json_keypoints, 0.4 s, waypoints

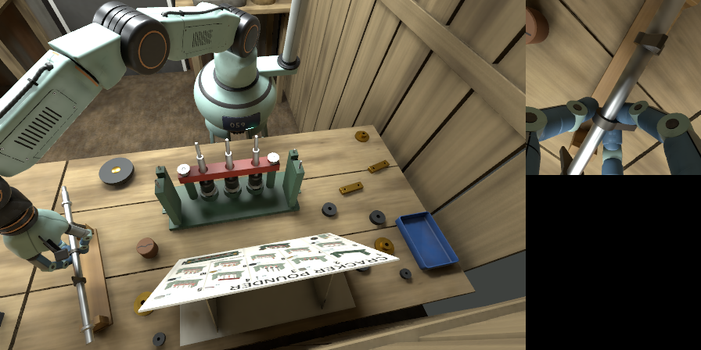R 511 -451 110, 8 2 -100, 29 -96 0, 13, tips 0 -24 146, 9 4 146, -9 4 145. Base. Camera 759 -88 685, -55 14 -82, 20 98 4
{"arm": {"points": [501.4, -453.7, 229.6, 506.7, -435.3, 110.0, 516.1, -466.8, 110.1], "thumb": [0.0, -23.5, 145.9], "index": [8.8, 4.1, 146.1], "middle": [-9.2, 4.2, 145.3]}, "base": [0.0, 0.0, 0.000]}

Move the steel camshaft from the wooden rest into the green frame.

{"arm": {"points": [465.9, -395.6, 300.6, 467.6, -381.8, 181.0, 475.4, -400.3, 180.6], "thumb": [0.0, -10.2, 140.1], "index": [-10.2, -4.9, 133.1], "middle": [9.6, -2.5, 134.3]}, "base": [-0.2, 0.2, 0.000]}
